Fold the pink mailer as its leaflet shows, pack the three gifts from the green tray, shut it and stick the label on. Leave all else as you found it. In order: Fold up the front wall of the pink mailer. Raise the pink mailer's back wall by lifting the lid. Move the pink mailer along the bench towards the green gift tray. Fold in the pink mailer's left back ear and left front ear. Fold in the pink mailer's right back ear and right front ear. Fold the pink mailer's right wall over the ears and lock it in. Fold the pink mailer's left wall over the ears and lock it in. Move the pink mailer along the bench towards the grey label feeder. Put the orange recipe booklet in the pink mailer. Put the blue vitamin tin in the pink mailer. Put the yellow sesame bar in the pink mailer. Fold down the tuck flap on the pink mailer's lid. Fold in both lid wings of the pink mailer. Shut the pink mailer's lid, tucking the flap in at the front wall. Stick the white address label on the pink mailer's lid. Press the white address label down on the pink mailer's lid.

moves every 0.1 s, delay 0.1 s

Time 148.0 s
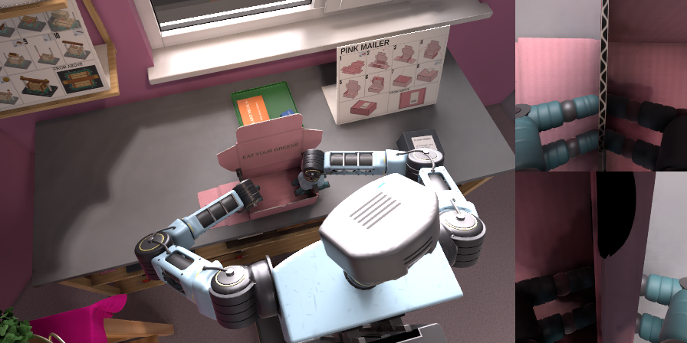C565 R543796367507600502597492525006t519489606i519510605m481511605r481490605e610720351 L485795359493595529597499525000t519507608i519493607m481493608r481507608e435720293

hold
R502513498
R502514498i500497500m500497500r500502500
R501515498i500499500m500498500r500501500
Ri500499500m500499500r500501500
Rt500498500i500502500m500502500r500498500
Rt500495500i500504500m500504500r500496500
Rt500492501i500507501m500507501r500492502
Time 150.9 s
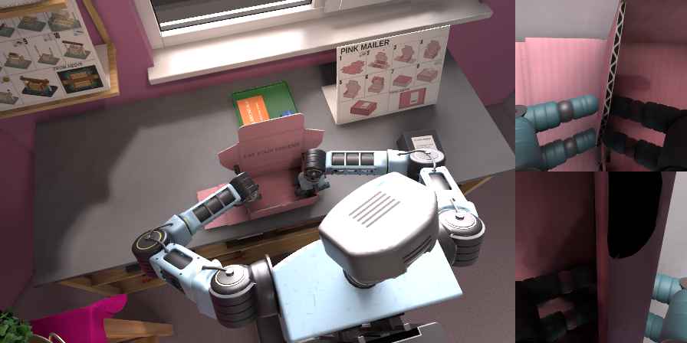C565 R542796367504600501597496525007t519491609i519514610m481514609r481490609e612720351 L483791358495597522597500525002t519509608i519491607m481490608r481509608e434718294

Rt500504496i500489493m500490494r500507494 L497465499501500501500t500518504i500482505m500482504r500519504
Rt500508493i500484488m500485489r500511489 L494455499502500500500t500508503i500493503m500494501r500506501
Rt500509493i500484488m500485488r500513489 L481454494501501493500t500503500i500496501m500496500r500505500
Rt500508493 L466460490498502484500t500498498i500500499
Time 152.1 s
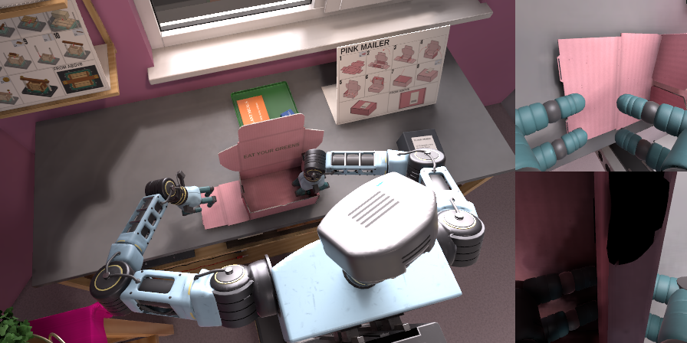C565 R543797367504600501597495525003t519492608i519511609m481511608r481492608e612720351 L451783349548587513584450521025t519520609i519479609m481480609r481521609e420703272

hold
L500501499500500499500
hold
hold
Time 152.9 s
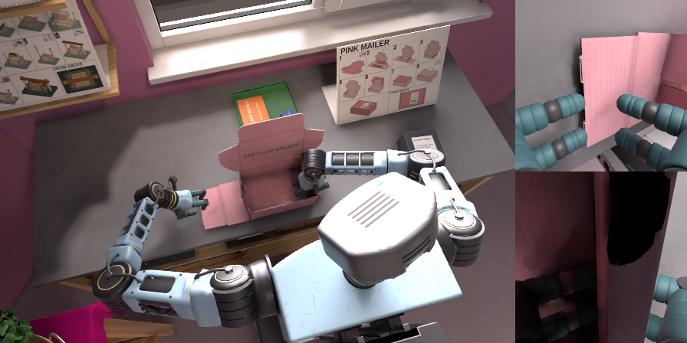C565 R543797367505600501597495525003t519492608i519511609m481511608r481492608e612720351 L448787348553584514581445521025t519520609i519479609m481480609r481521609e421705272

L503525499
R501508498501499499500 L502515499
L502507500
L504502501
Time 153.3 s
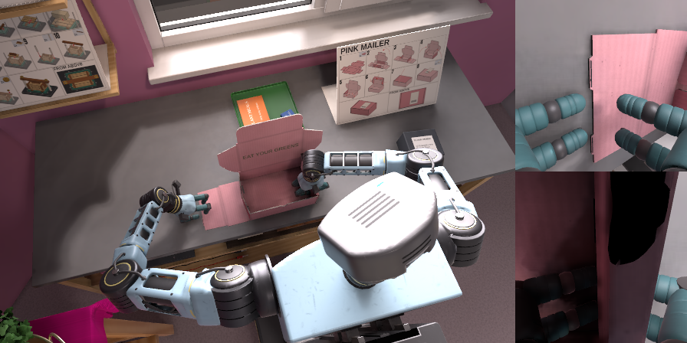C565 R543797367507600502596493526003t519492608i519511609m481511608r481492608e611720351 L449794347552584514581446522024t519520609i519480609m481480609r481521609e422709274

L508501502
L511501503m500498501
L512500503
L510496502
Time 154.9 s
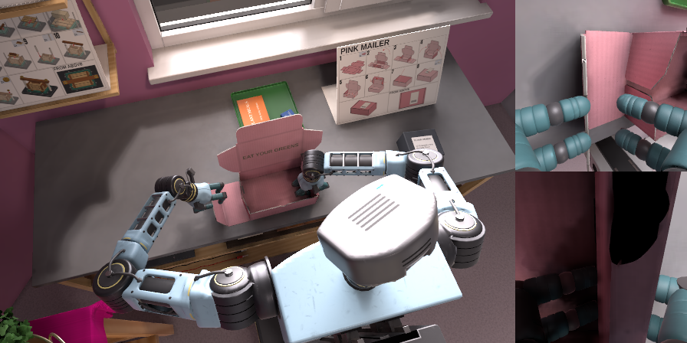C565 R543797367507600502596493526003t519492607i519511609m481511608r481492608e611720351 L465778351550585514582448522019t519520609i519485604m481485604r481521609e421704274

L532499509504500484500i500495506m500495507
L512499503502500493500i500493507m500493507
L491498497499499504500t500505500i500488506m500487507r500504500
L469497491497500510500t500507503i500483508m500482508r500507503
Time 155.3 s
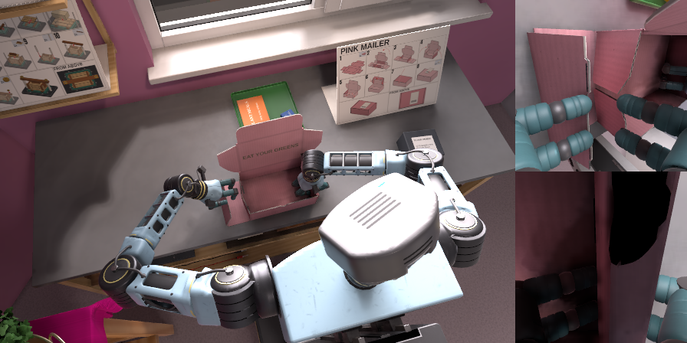C565 R543797367507600502596493526003t519492607i519511609m481511608r481492608e610720351 L473777354560578516576438520020t519520609i519484607m481485607r481521609e422707276

L454497486497500511500i500481508m500480508
L447495481497500509500i500481507m500480507r500504502
L446495477498500507500i500483506m500482506
L448504479498500506500i500496501m500495501
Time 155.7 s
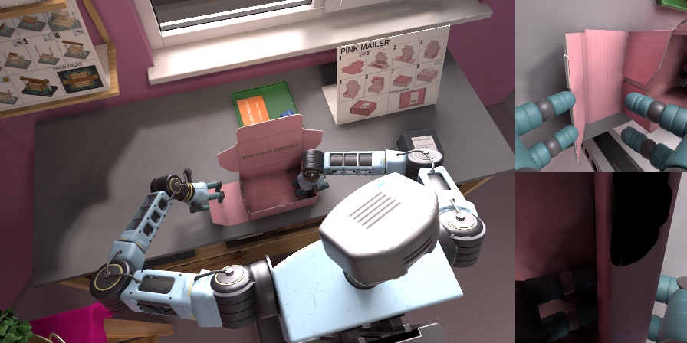C565 R543797367507600502596493526003t519492607i519511609m481511608r481492608e610720351 L459776349551585514582448522041t519527612i519469614m481469614r481527612e420702272

L453516482499500506500i500502498m500502498
L467519489i500504496m500504496
L482512494i500504497m500504497
hold
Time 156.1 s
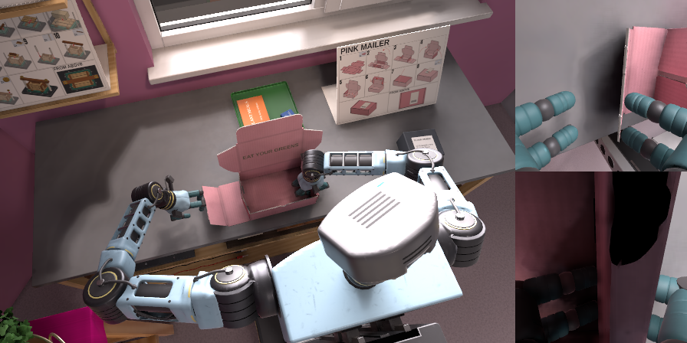C565 R543797367507600502596493526003t519492607i519511609m481511608r481492608e611720351 L444780344546588513585452522039t519527612i519472613m481471613r481527612e419699268

L499501499499500501500m500501499
hold
hold
hold
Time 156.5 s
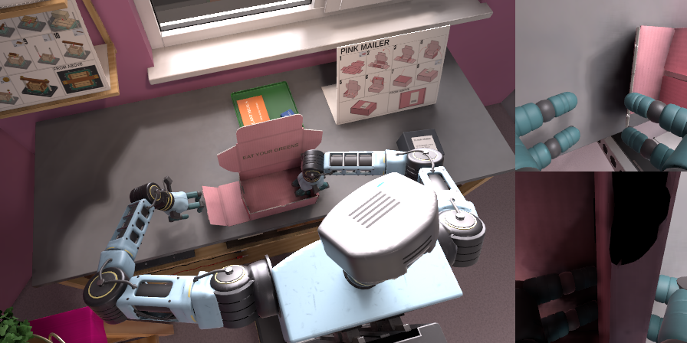C565 R543797367507600502596493526003t519492607i519511609m481511608r481492608e610720351 L443780344545588512585453523039t519527612i519472612m481472612r481527612e419699268

L507521498499500506500
L513538496498500509500
L523533499500500502500
L530514503503500491500
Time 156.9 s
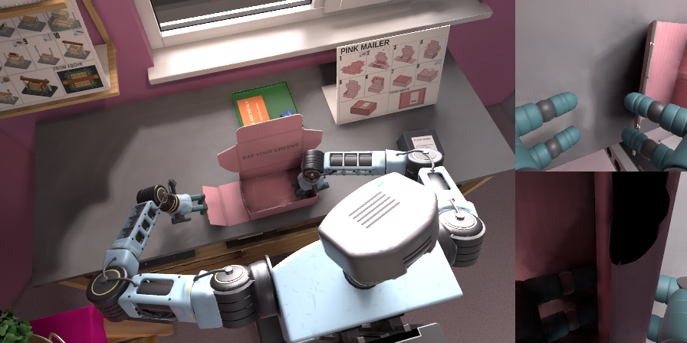C565 R543797367507600502596493526003t519492607i519511609m481511608r481492608e610720351 L446788343541591511588458523039t519527612i519472612m481473612r481527612e419701269

L533499506505500482500
L536497508506500478500r500503503
L537500509506500479500t500501500r500504504
L538499511506500481500
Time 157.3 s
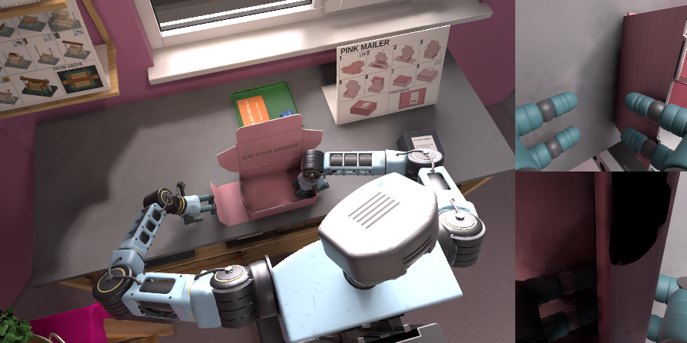C565 R543797367507600502596493526003t519492607i519511609m481511608r481492608e610720351 L456788345557581515578441521038t519527612i519472612m481472612r481527611e421705270

L538507510503500490500
L538514510501500500500
L532514509e505509514
L525508507500499503500
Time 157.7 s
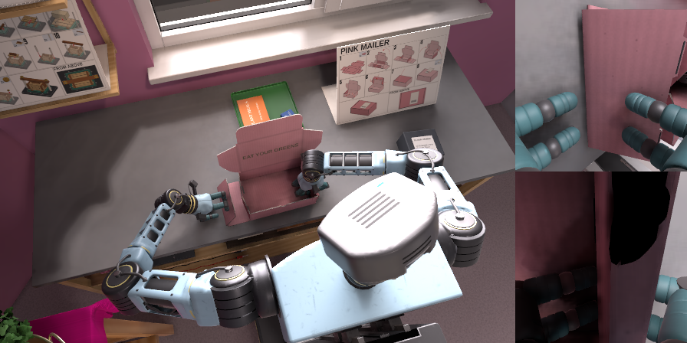C565 R543797367507600502596493526003t519492607i519511609m481511608r481492608e610720351 L468790348565574517571433519039t519528612i519472612m481472612r481527612e423711273

L515497503502499495500
L508489500503500486500
L508481499505500479500
L511476500506500477500r500501500
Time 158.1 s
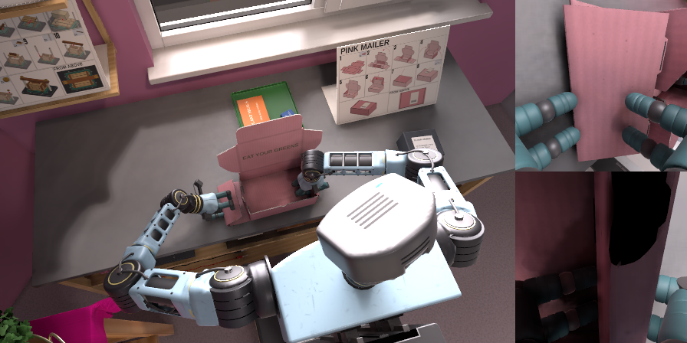C565 R543797367507600502596493526003t519492607i519511609m481512609r481492608e611720351 L471790349570569519567428518039t519528612i519472612m481473612r481528613e423712274

L519474501505500483500
L527473503503500491500
L533479505499501503500
L535486506496501511500i500498502m500497503r500500499
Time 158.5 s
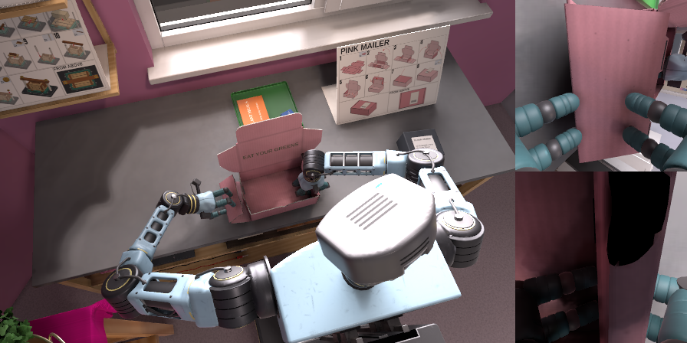C565 R543797367507600502596493526003t519492607i519511609m481512609r481492608e611720351 L476779349578558522556419515036t519528612i519476609m481476608r481528613e423710271

L534494506494501517500i500496504
L526494507495500521500i500497503m500497503r500500499
L520496506495500523500
L518499505494500524500
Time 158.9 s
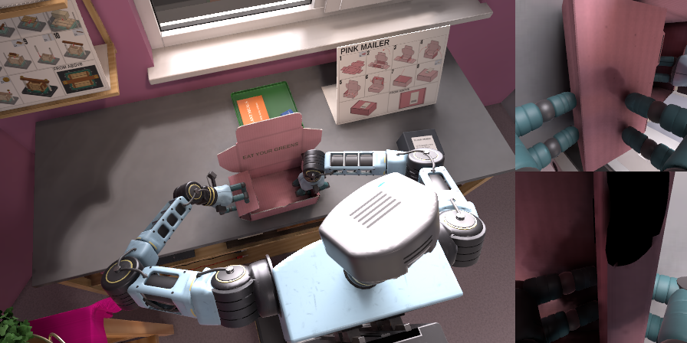C565 R543797367507600502596493526003t519492607i519511609m481512609r481492608e611720351 L485778351567572517570431519040t519527612i519472612m481471613r481527612e423709275

L517502505494499524500
L515504505494499525500t500498498m500499501r500498498
L510507504494499524500t500496498i500506498m500506498r500494498
L505511503494500524500t500497499r500495498
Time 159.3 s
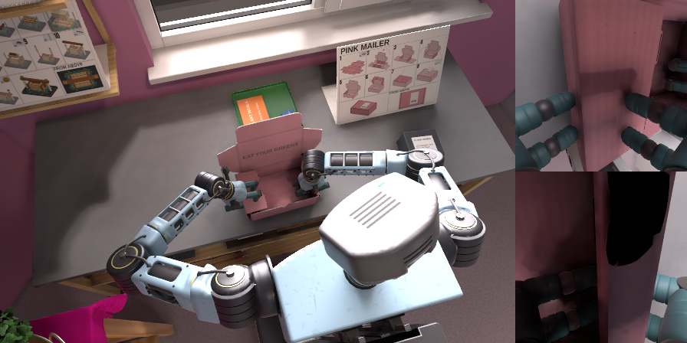C565 R543797367507600502596493526003t519492607i519511609m481512609r481492608e611720351 L490779352545588512585453523039t519527611i519471613m481471614r481526611e424709283

L501514501494500523500t500497499i500507497m500507497r500495498
L500516501494500523500m500504497
L499517500495500521500t500497497i500504496m500504496r500495497
L498517500495500519500t500495498i500504496m500504496r500494498
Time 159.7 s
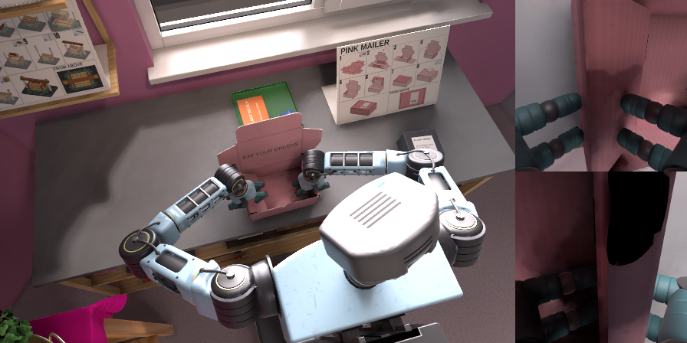C565 R543797367507600502596493526003t519492607i519511609m481512609r481492608e611720351 L490784352522597506594477525030t519523609i519477610m481477610r481522609e429711292

L497516500496500515500i500504497m500504497
L498516500497500513500r500496499
L498515499497500510500t500498499i500503499m500503499
L499515499498500508500t500499500i500502500m500502500r500499500
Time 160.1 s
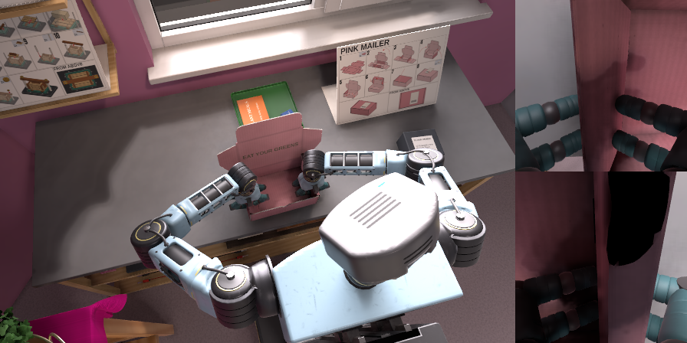C565 R543797367507600502596493526003t519492607i519511609m481512609r481492608e611720351 L489789352504600502597496526022t519518607i519480607m481480607r481517606e434714300

L497514498t500501500i500501500m500501500r500501501
L496514498t500500501i500501501m500501501r500500502
L495511498t500495498i500509496m500509496r500493498
L494508498t500490494i500516490m500516490r500486492
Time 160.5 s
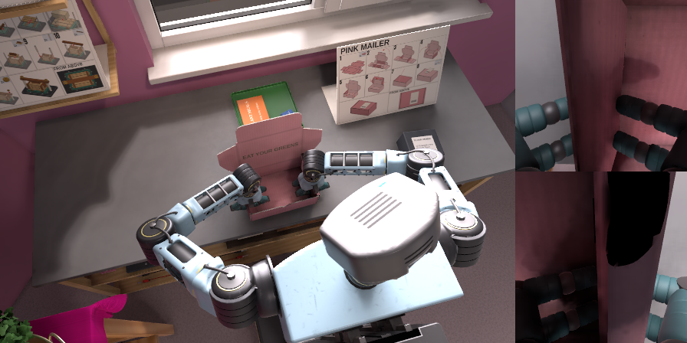C565 R543797367507600502596493526003t519492607i519511609m481512609r481492608e611720351 L489792352500600501597500526022t519518607i519480607m481480607r481517605e436715301

L494505498t500489492i500517488m500517488r500484490
L495503498t500492494i500513492m500513492r500486492
L497501498i500509496m500509496r500489493
L497500498499500501500i500506498m500506498
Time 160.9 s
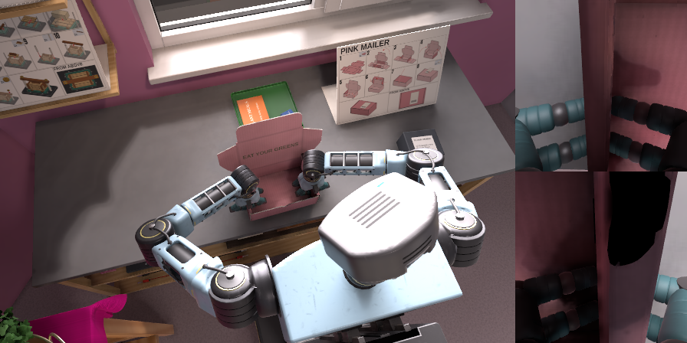C565 R543797367507600502596493526003t519492607i519511609m481512609r481492608e611720351 L487793352500600501597500526007t519512606i519489602m481489602r481511604e435715300

L497500498499500502500r500490492
L496500499
Lr500489491
hold
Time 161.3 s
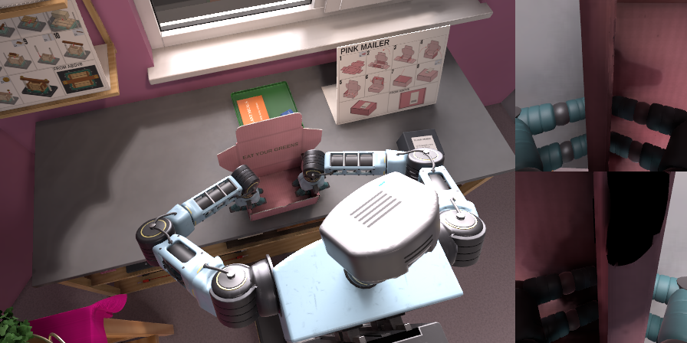C565 R543797367507600502596493526003t519492607i519511609m481512609r481492608e611720351 L487793352499600500597501526007t519512606i519489603m481489603r481512605e435715300

Li500505498m500505498
hold
Lt500495494
Lr500489490
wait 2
R501508499t500504497i500492495m500492495r500506495 L498505499500501501500t500496495i500502500m500503500r500491492
R502508499t500499500i500499500m500500501r500500501 L499509499500501502500t500497496i500501501m500501501r500492493
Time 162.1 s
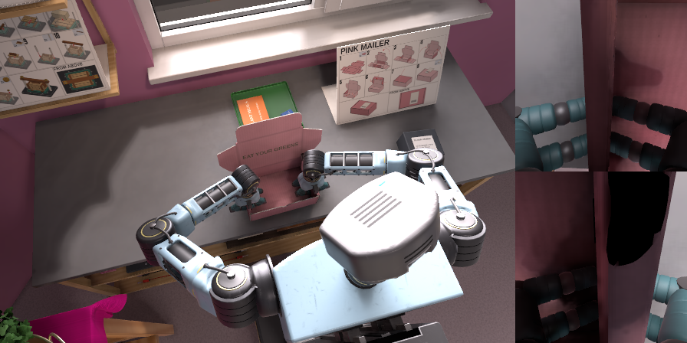C565 R543797367507600502596493526003t519492607i519511609m481512609r481492608e611720351 L487793352498600500596502526007t519512606i519489603m481490603r481512605e436715300

R503508499t500498500i500502500m500502500r500498500 L499513499499500503500i500499502m500500501r500493494
R504509499t500496500i500504500m500504500r500496500 L499516499t500498497i500499503m500499502r500494495
Rt500491500i500508499m500508499r500490499 L498516499498500503500i500499502m500499502r500496498
Rt500490500i500509499m500509499r500489500 L497514498t500500499i500502498m500502499r500499502
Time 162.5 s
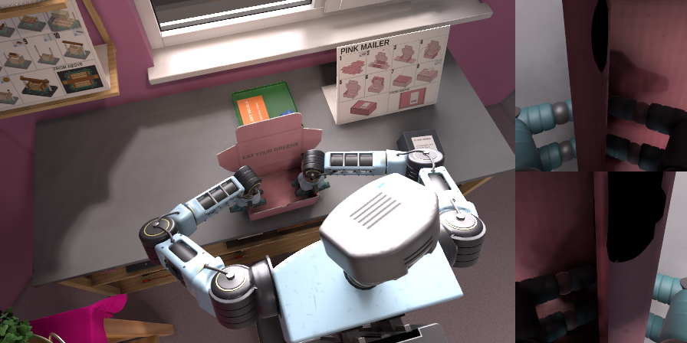C565 R543797367507600502596493526012t519487608i519516609m481516609r481488608e611720351 L487795352495600499596505526008t519512606i519488606m481488605r481509601e437716302

Rt500494501i500504500m500504500r500493501 L497515498m500502498r500500502
Lt500501499
Rt500499501m500498500 Lt500502500i500499500m500499500r500502503
Rt500500501i500498499r500501500 Lt500506502i500495503m500495503r500507505
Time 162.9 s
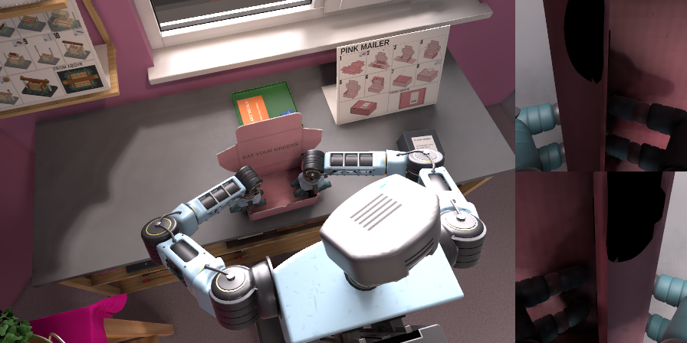C565 R543797367507600502596493526022t519482608i519520609m481520609r481482608e610720351 L486796352494600499596506526009t519513606i519488604m481488604r481510602e438717302

Rt500502500i500495498m500496498r500504499 Lt500508503i500491505m500491505r500511507
Li500491505m500491505r500510505
Ri500497499r500502500 Li500494503m500494503
Rt500498501i500502501m500502501r500497501 L498511498499500501500
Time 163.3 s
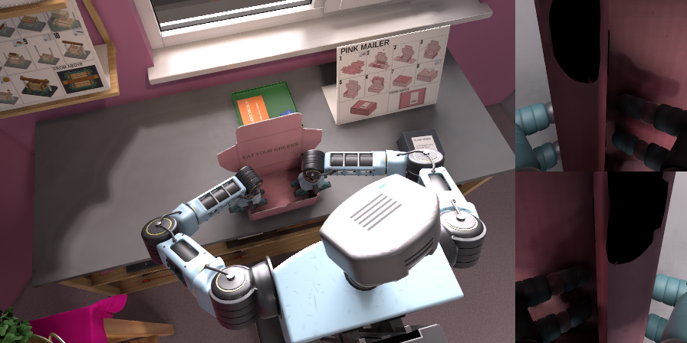C565 R543797367507600501596493526016t519483608i519516608m481517607r481485607e610720351 L487796352494600499596506526024t519520608i519480609m481480609r481519608e438717302

Rr500496502 Lt500502501
Rt500497501 Lr500503502
Ri500502501m500501501 Lt500503502
Rt500497502r500497502 L499511499r500504502
hold
Lt500503502r500504503
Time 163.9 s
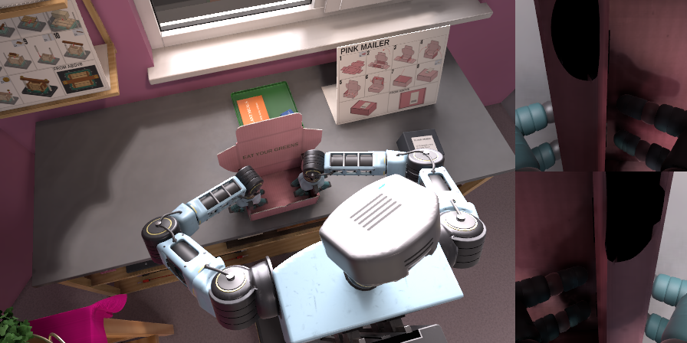C565 R543796367507600502596493526021t519482608i519519609m481519609r481483608e610720351 L487796352493600499596507526025t519520608i519479609m481479609r481520608e438717303

Rt500497502r500496502 Lr500504503
Lt500504502
Rr500496502 Lt500504503r500505503
Rt500497503r500496502
R503508500500500501500t500503501i500495500m500495500r500503501 L499510498500500500500t500497501i500505500m500505500r500497502
R502507500500500502500t500504501r500504501 L499508498500500499500t500496501r500496501
R503506500t500504501i500495500 L499506498500500498500t500496501i500505500m500505500
R503504499499500503500t500504501i500495500m500495500r500504501 L498504497500499498500t500495500i500505500m500505500r500496501
R503503499t500505500i500495500m500495500r500505500 L499503497500499498500t500495500i500505500m500505500r500496501
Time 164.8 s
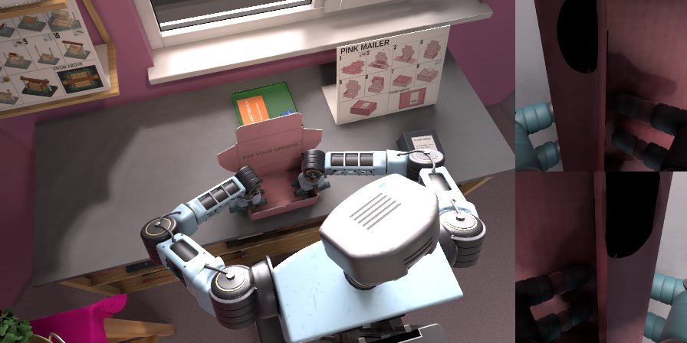C565 R543796367506600501596494526013t519486609i519514609m481515609r481485609e611720351 L487796352495600499597505526017t519516609i519483609m481483609r481517609e437717302

R503501499499500503500t500505500i500495500m500495500r500505500 L499501497500499497500t500495500i500505500m500505500r500495500
R503498499t500505500i500501500m500501500r500505500 L499498497t500495500i500505500m500505500r500495500
R502494499500500503500t500501500i500501499r500505500 L499494498t500495500i500500499m500500499r500495500
R495491496500499503500t500502498i500496497m500496497r500502498 L493491493501499499500t500500499m500499500r500495500
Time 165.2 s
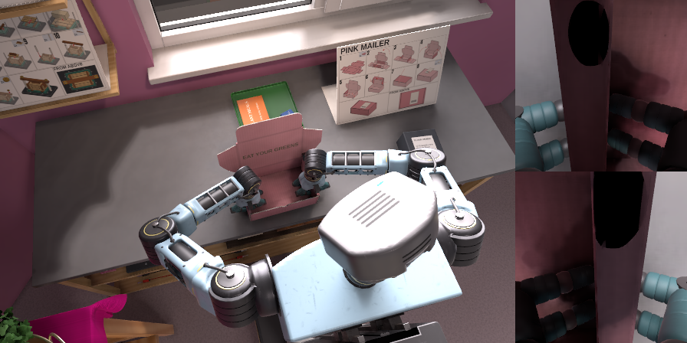C565 R543796367505600501596495526006t519490610i519512610m481512610r481489609e612720351 L487796352497600499596503526008t519512609i519487610m481487610r481512609e437716301

R483490491500497502500t500504496i500490494m500490494r500506495 L483489484501497499500t500498498i500503498m500503498r500498498
R472491485500495501500t500507494i500486491m500487492r500510491 L472490475500495499500t500495496i500508495m500508495r500494495
R463492481500494500500t500507494m500488492r500511491 L465492469500494499500t500492494i500512492m500512491r500490491
R459492479500494500500r500511491 L461493467500494500500i500512492m500512492r500489491e475480465
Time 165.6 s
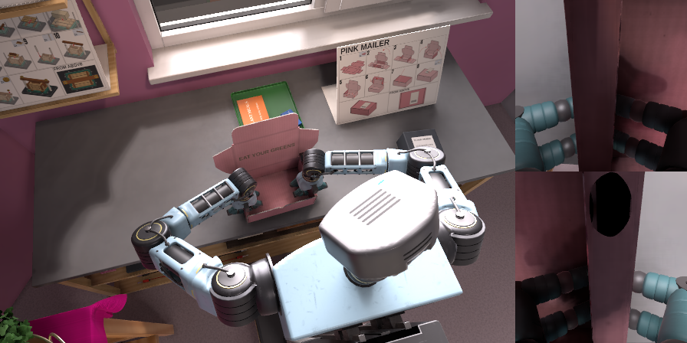C565 R539793365503600501596497529004t519490609i519511609m481511609r481490609e610720351 L483793348498600500596502529006t519510609i519489609m481488609r481510609e432714296

R458492479500494501500t500507494m500490493 L461493466500494500500
R466494482500495501500 L468494472499495500500
R479496489 L480496481i500510493m500510493
hold
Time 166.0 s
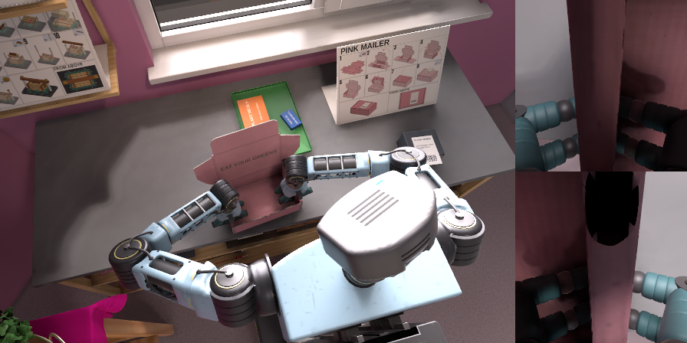C565 R524791358503600501593497536004t519490609i519510609m481510609r481490609e597720351 L470790337498600500593502535004t519510608i519490608m481490608r481510609e423707283

L498499497500499500500
hold
hold
B500499499
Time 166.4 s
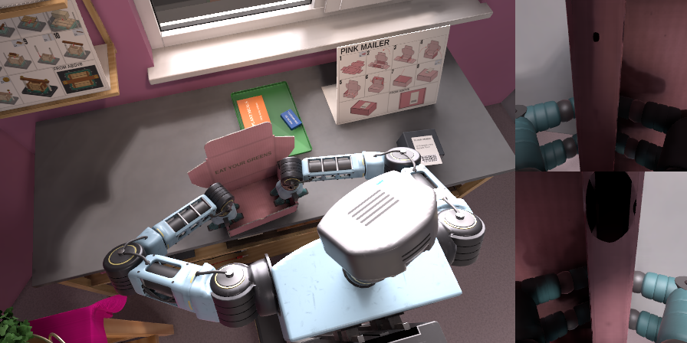C565 R523791357503600501593497536004t519490609i519510609m481510609r481490609e596720351 L468790336498600499593502536004t519510608i519490608m481490608r481510609e423706282

B501495492
L501500499 B504488478
B506479463
B508470449
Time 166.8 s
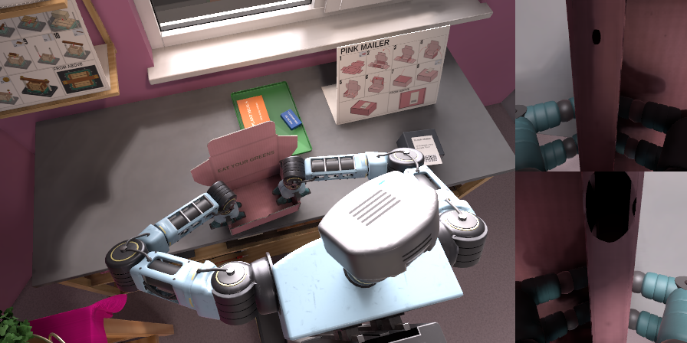C565 R527790359504600501594496534004t519490609i519510609m481510609r481490609e601720351 L472790339499600500594501534004t519510608i519490608m481490608r481510609e426706287

B510464439
B511460432
R501499498500500501500 B511458428
R500499498i500490493r500511490 B510457427
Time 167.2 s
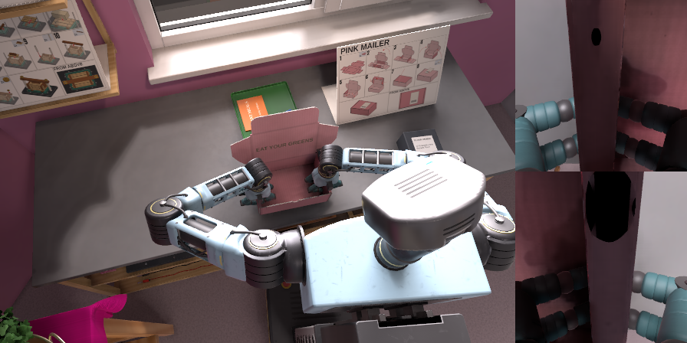C565 R563791369503600500599497515004t519490609i519510609m481510609r481490609e637720345 L505790361498600500599502515004t519510608i519490608m481490608r481510609e452706322

B510460431
B509464439
B508471450
B506478463
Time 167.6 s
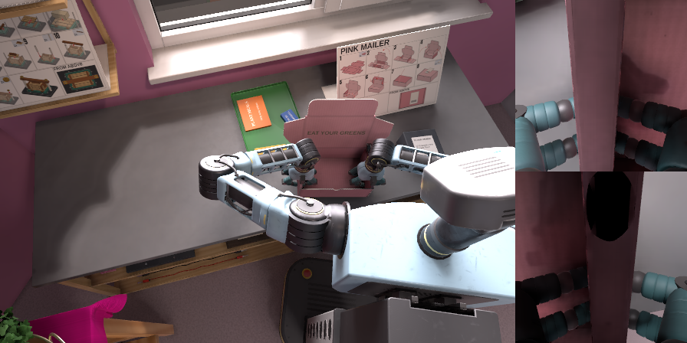C565 R598791371503600499600497495004t519490609i519510609m481510609r481491609e665720334 L540790374498600500600502495004t519510608i519490608m481490608r481510609e479706345

B504487478
hold
hold
hold
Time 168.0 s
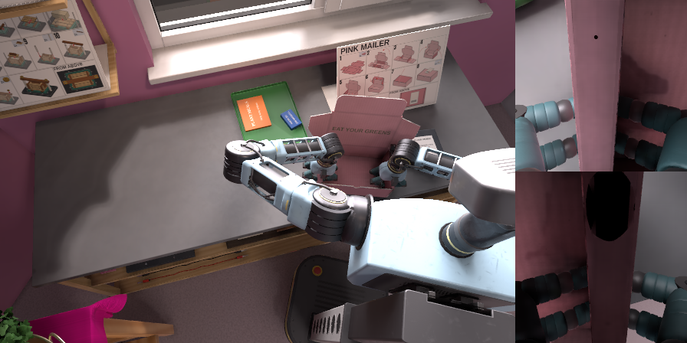C565 R609791370503600499599497490004t519490609i519510609m481510609r481491609e671720331 L551790376498600500599502490004t519510608i519490608m481490608r481510609e485706350

hold
hold
hold
hold
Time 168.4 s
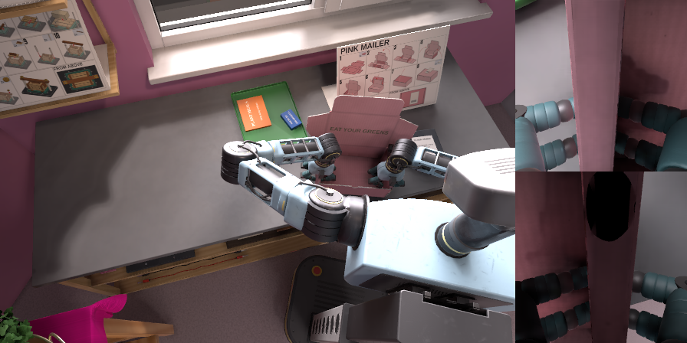C565 R608791370503600499599497490004t519490609i519510609m481510609r481491609e670720331 L550790376498600500599502490004t519510608i519490608m481490608r481510609e485706349

hold
R505506504 L504506505
R510511508501501501500 L508513509500501500500
R510513508 L509514509
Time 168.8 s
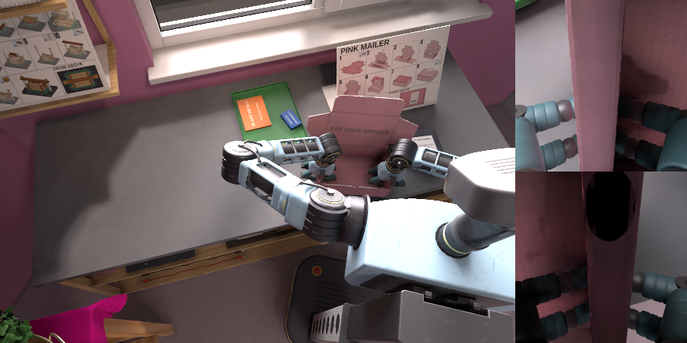C565 R608791371503600499599497490004t519490609i519510609m481510609r481490609e670720332 L550791377498600500599502490004t519510608i519490608m481490608r481510609e485706350

R507511504 L506512505
R503509501 L502509501
R501507499t500506495i500492495m500493495r500509492 L500507499t500495497i500508495m500508495r500492493
Rt500502499i500497499m500497499r500503498 Lt500498499i500503498m500503498r500497498
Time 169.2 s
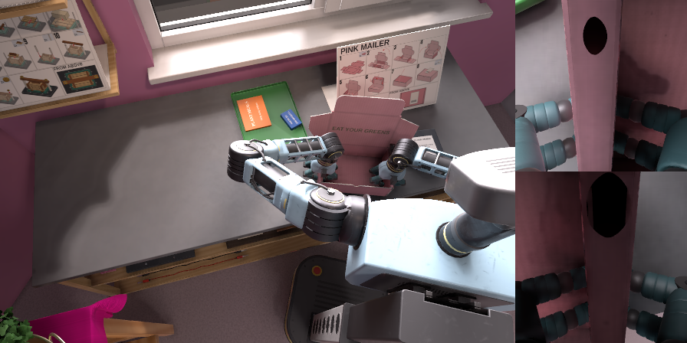C565 R610795373503600500599497489004t519490609i519510609m481510609r481491609e670721331 L552795379498600500599502489004t519510608i519490608m481490608r481510609e488709352

R502502499t500499500i500501500m500501500r500499500 Lt500501500i500499500m500499500r500501500
R502500499500500501500t500497500i500503500m500503500r500497500 Lt500503500i500497500m500497500r500503500
Rt500495499i500505499m500505499r500495499 L500500500500500501500t500505500i500495500m500495500r500505500
R502500499500500500500t500486500i500516500m500515500r500485500 L499500500t500514500i500485500m500485500r500515500
